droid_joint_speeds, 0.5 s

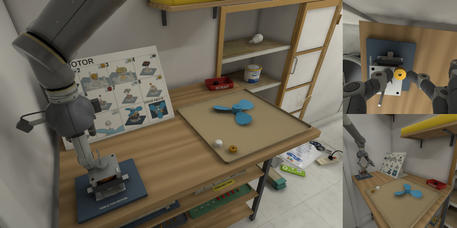R joints -44 72 4 52 -22 66 26, 573 521 112, 0 0 -100, 100 6 0, 25, tips 0 -25 176, 30 105 172, 0 23 178, -30 103 172. Torso joints 903. Base. Camera 117 463 488, 78 -32 -55, -41 -91 -5

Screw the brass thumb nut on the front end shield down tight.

[0.00, 0.00, 0.00, 0.00, 0.00, 0.00, 0.00, 0.95, 0.000, 0.007, 0.000, 0.000, 0.032, -0.025, 0.000, -0.006, 0.001, 0.000, 0.045, -0.031, 0.000, 0.000, 0.000, 0.000]
